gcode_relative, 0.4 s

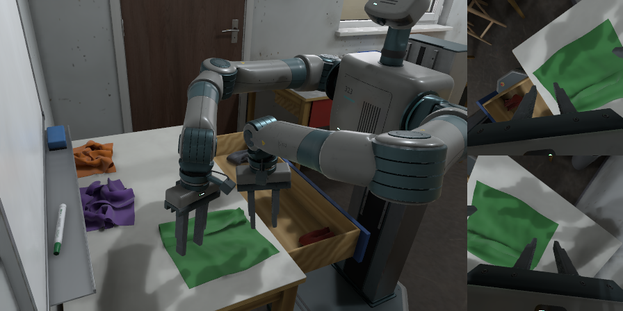R 696 103 856, 9 4 -99, 92 39 10, 44. L 491 100 856, -9 4 -99, 91 -40 -10, 44. Base. Camera 911 714 1469, -40 -77 -49, -90 44 5

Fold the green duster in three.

T1 G91 G1 X-3.6 Y26.1 Z-11.2 A-1.0 B3.0 C-12.5 S44.0
T2 G91 G1 X1.6 Y23.1 Z-10.4 A-1.2 B-2.9 C12.5 S44.3
